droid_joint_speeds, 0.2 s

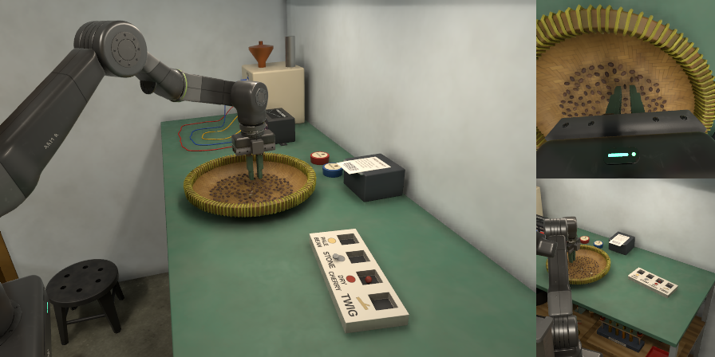R joints -26 66 41 0 73 -54, 722 247 22, 0 0 -100, 98 -17 0, 14. Torso joints 417. Camera 295 -656 467, 42 81 -42, 88 -48 -5

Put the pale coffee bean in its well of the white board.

[0.01, -0.16, 0.03, 0.00, 0.13, -0.04, 0.87, 0.000]
